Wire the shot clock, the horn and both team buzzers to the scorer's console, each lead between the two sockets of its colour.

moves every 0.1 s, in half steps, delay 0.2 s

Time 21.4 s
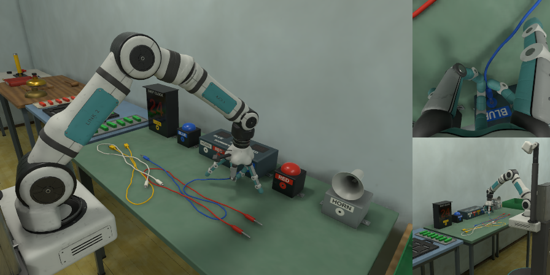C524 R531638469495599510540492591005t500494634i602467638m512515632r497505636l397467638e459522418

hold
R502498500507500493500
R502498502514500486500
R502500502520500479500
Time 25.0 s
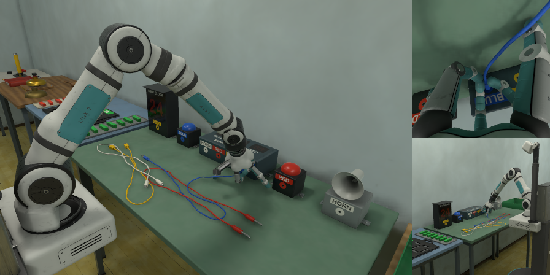C524 R538638476525588539531454583005t500492633i603467637m516510631r495502634l399468639e454517414

Rt500502498r503503500l499500500
hold
R505500505
R500500502t500502498r502503500
R496500497r502504500l499499499
R491500495
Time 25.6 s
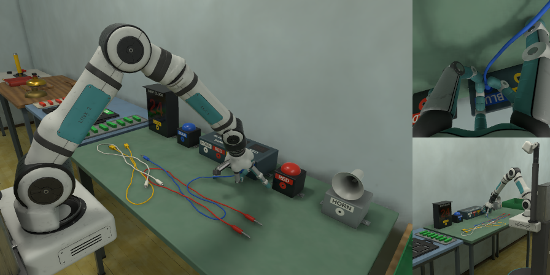C524 R538638475525588540532454583006t500491633i603467637m516510631r495502634l398467638e454517413

R491500495t500501498
Rt500504496i500499500m495500498r505499497
R496500497t500508493m493496495r508495494
Rt500507494i496500503m494496495r507496495l503501502
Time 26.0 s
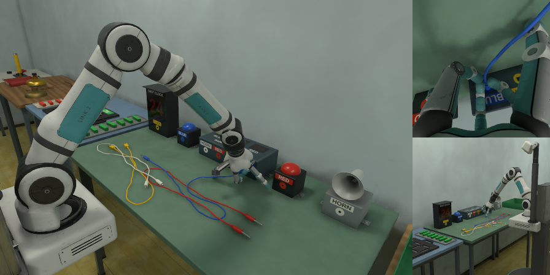C524 R537638475526588539532454583007t500492632i602468638m514514632r495505634l397467638e453516413

Rt500502499i493501504m496499498r503500499l506502504
Rt500499500i495500503m497500499r502502500l505502503
Rt500490501i501498499m500504499r496510501l497499498
Rt500479503i507496495m504508500r489519501l488496491
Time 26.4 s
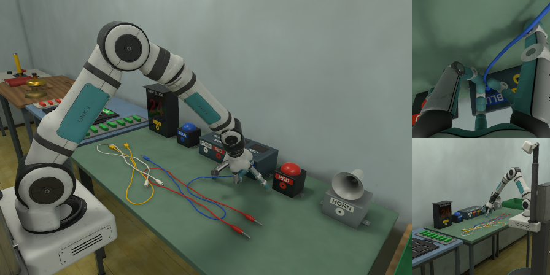C524 R537638474525588539532454583006t500493631i602469638m513514632r495505633l401468640e453516413

Rt500477501i508496494m505509500r488519499
Ri509496492m504508500r488519500l490497492
Rt500493499i508496492m502504500r490516500
Rt500499500i504498496r491514502l497499497
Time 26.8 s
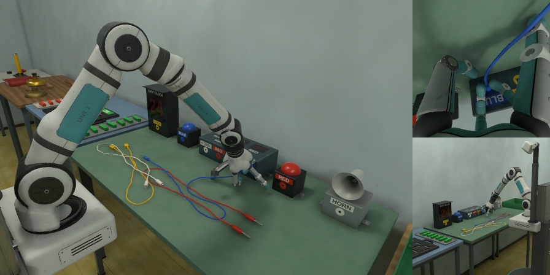C524 R536638474526588539532454583035t500472633i609465633m516522632r488517631l391465633e453516413

Ri504498496r492513503
R506494503r492512504
R506494501l498499498
R504492501t500501500r493511504
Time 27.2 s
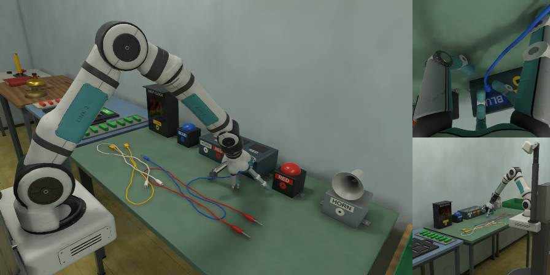C524 R536639474527588540532453582044t500469632i613463629m517524632r483522630l389464631e453515412

R504490499i499500501r494510504
R500486498498498502500r495509504l499500499
R497480494495498505500r496508503
R493468491491498509500r498506502
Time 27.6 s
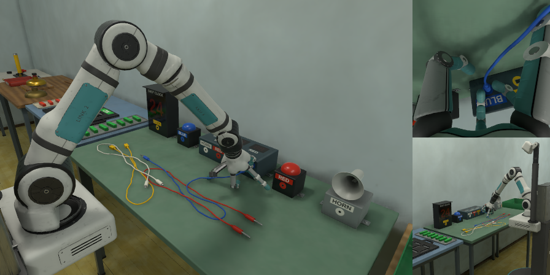C524 R535638473527588540532453582046t500470632i613463629m517524632r480527632l387463629e452515412

R486454486487500512500r500503502
R475444481487498512500r501500501l498499498
R463442480491494507500r503494499
R448452490493488505500r504493497
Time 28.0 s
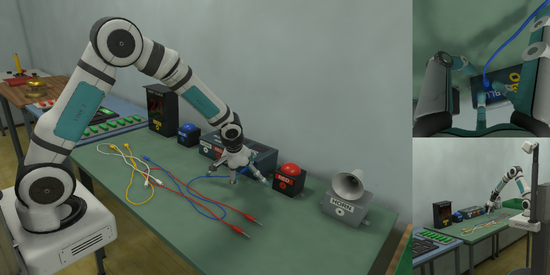C524 R533631471521592534534461585050t500470632i613463629m517524632r478532635l389464631e447512410

R431470511490476501500l499500499
R417488531488466500500
R405500544488458500500
R401506549488456500500
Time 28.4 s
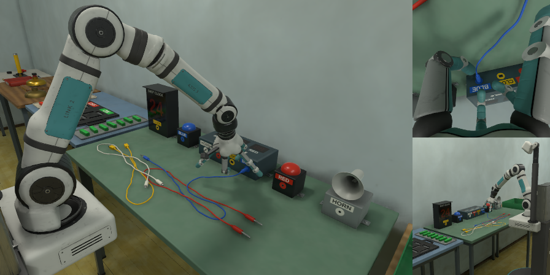C524 R520623471515594530523467592045t500470632i613463629m517524632r482526633l387463629e438507408

R401508549488456500500r500499500
R401506549488456500500
R401506549486456500500
R400506551486456500500
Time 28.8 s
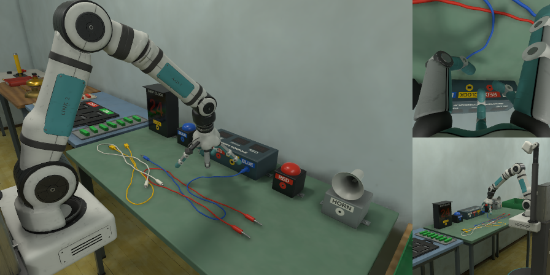C524 R499625481507597524492477597045t500470632i613463629m517524632r482525632l387463629e432505411

R400506551488456500500
R399506549488456500500
R401506547488456500500
R403506549488456500500
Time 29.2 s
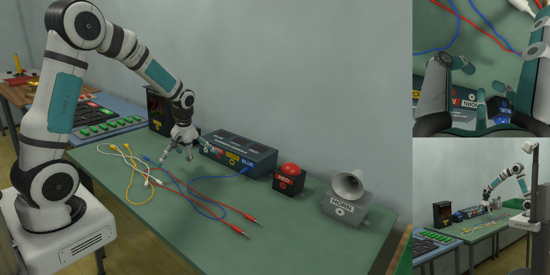C524 R477626492502599515461487591044t500470632i613463629m517524632r482524632l387463629e426506416

R402506551488456500500
R403508549488458500500
R414508541490462499500
R435512530492472501500
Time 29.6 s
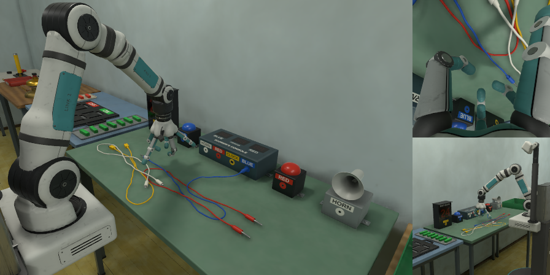C524 R456628503500600506433496574044t500470632i613463629m517524632r482524632l387463629e422508423

R462514517496484501500
R483514506498492500500
R496510501
R500506498
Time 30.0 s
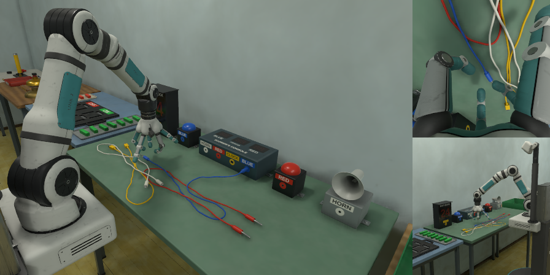C524 R444631509500600500421500561044t500470632i613463629m517524632r482524632l387463629e420510429

hold
hold
hold
R502506498
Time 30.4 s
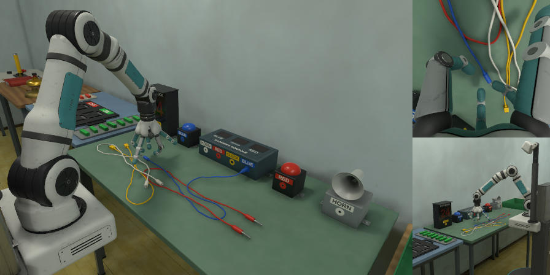C524 R443633509500600500420500560044t500470632i613463629m517524632r482524632l387463629e420510429

R502514498
R501526496500498500500
R501534496500496500500
R502538498
R502534498502498500500
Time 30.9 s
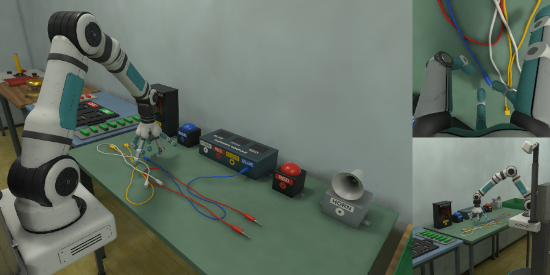C524 R444637509500600499420500560044t500470632i613463629m517524632r482524632l387463629e421512432

R502526498502498500500
R501518496
R500510498
R500504498
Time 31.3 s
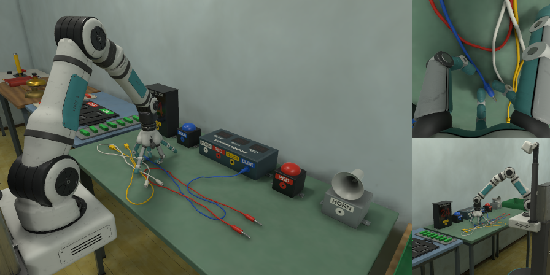C524 R444644509500600500419500558044t500470632i613463629m517524632r482524632l387463629e422514435

R500502498
Rm499499500r501499500
Rt500503500m498496500r503496500
Rt500503501
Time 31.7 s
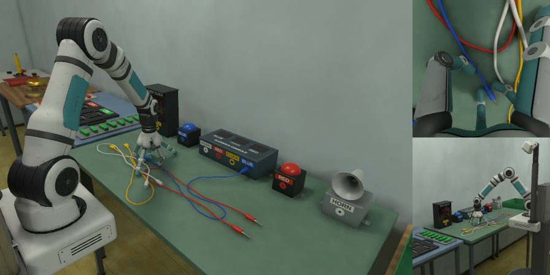C524 R444645509500600500419500558044t500470632i613463629m517524632r482524632l387463629e422514436

Rm498496501
Rt500504501m497496501r503497501
Rt500505500r503497500
Rm497496500r503496500
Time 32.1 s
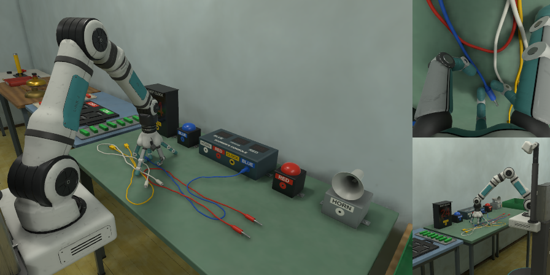C524 R444645509500600500419500558037t500472632i613463629m516521632r485521632l387463629e422514436

Rt500504500m497496500r503496500
Rt500504500m497496500r503496500
Rt500504500m497496500r503496500
Rt500504500m497496500r503496500
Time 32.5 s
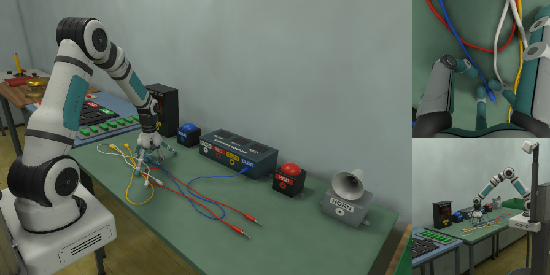C524 R444645509500600500419500558026t500478632i613463629m512516632r488517632l387463629e422514436

Rt500504500m497496500r503496500
Rt500504500m497496500r503496500
Rt500505500m496496500r503496500
Rt500505500m496496500r504496500
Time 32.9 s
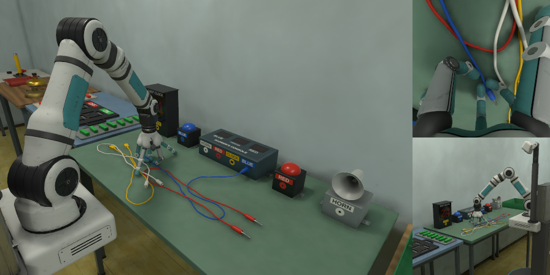C524 R444645509500600500419500558017t500483632i613463629m510512633r490512633l387463629e422514436

Rt500505500r504496500
Rt500505499m495496499r505496499
Rt500506500m495496499r505496499
Rt500506499m497500498r506495499
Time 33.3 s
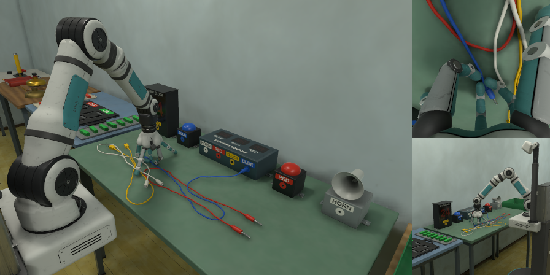C524 R444645509500600500419500558010t500487633i613463629m510509634r491509634l387463629e422514436

Rt500506499r506495500
Rt500501499
Rt500503497m494496497r503499497l501500501
Rt500506495i497501503m492494495r504498495l505501504
